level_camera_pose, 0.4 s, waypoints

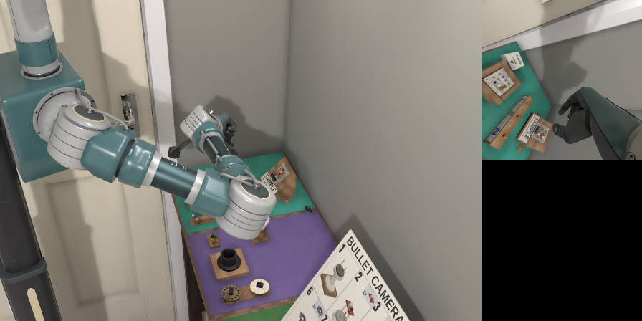R -27 929 1286, 58 79 19, -29 -1 96, 9, tips 15 30 124, 15 64 125, 6 44 74, -10 40 66, -21 39 60. Base. Camera 1115, 0 60 80, 100 0 0
R493732571558579519471499596009t500500500i500500500m500500500r500500500l500500500 B500500500

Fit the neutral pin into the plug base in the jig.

R503755561558579522472494596008t500502500i500499500m499500500l501500500
